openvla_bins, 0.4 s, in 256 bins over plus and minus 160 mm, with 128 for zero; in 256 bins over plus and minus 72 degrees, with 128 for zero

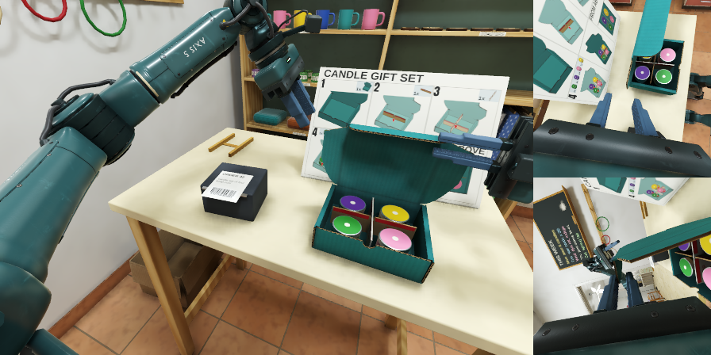R 280 -50 389, -87 -27 42, -4 88 48, 15. L 78 -127 497, 55 70 45, -36 69 -63, 36. Base. Head 25 32. Camera 369, 0 -85 -53

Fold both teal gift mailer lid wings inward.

138 131 124 128 128 128 41 128 128 128 128 128 128 84 128 128 128 128 128
